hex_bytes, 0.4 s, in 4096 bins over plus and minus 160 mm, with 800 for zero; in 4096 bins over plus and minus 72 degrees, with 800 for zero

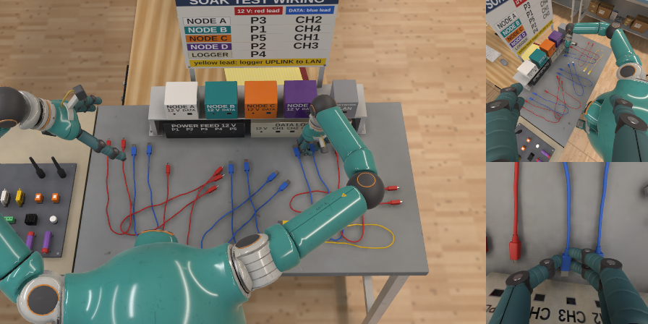R 186 1556 951, -4 100 4, -97 -3 -26, 8, tips 0 -15 145, 12 10 146, -12 11 146. L -308 1019 676, 55 78 30, 48 0 -88, 126, tips 0 75 145, 12 -74 147, -12 -74 147. Base. Camera 2433, -2 86 50, 100 2 0

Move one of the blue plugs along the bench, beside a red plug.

80F8037AF800800800FFF8008008008007F87F48007F27F7800800800800800800000800800800800800800800800800800800800
